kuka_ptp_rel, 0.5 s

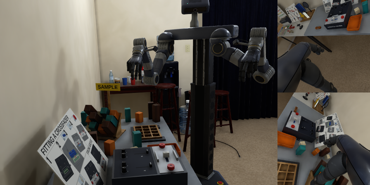R joints -8 54 -6 86 14 -93 -5, 608 -42 1182, 16 8 -98, 88 43 17, 96, tips 15 -12 123, 23 106 124, 6 106 125, -10 40 66, -22 39 60. L joints 95 61 -44 110 73 -102 -5, 353 456 1182, 0 0 -100, -100 0 0, 96, tips 15 12 123, 23 -106 124, 6 -106 125, -10 -40 66, -22 -39 59. Torso joints 697. Base. Camera 1570 812 1378, -73 -65 -21, -65 76 -4

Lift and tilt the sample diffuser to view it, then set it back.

R: PTP_REL {A1 24.48, A2 -2.83, A3 -14.65, A4 3.46, A5 16.59, A6 1.24, A7 -10.12}
L: PTP_REL {A1 0.01, A2 0.04, A3 0.04, A4 -0.13, A5 0.04, A6 0.00, A7 -0.09}
